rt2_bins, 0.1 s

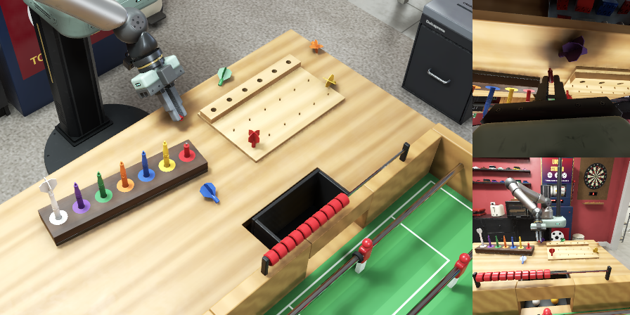R 519 -76 43, 62 4 -78, -15 99 -7, 11. Base. Camera 1377 -716 1130, -47 45 -76, 68 73 1

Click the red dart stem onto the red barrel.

0 133 125 137 105 127 148 254 128 128 128
